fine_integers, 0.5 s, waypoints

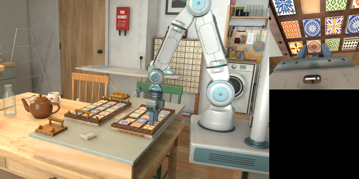R 345 0 138, 0 0 -100, -19 -98 0, 51. Base. Camera 201 1093 556, 21 -95 -23, -97 -23 4
34536,2,13827,31253,-3010,27,5126,0,0,0

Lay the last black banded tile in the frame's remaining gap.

38186,2961,16278,31253,-3015,35,5132,-4,0,-4
